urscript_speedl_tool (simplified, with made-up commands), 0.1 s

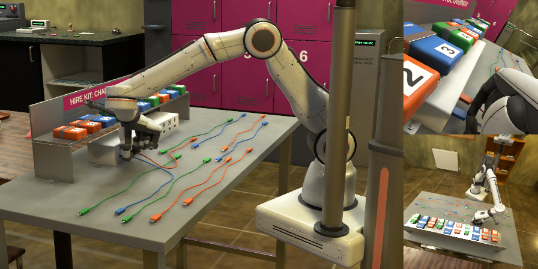R -222 558 1667, -13 98 17, 40 -11 91, 0, tips 24 57 153, 26 77 157, 9 62 95, -14 59 85, -31 57 76. Base. Camera 1401, 0 28 96, 100 0 0

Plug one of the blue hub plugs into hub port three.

speedl(in_tool([0.000, 0.000, 0.000, 0.00, 0.00, 0.00]), a=5)
rq_move(248)
set_thumb([0.004, -0.014, 0.001])
set_index([0.001, 0.015, -0.003])
set_middle([0.000, 0.000, 0.000])
set_ring([0.001, -0.015, 0.001])
set_little([-0.005, 0.004, -0.009])
set_base([0.000, 0.000, 0.00])
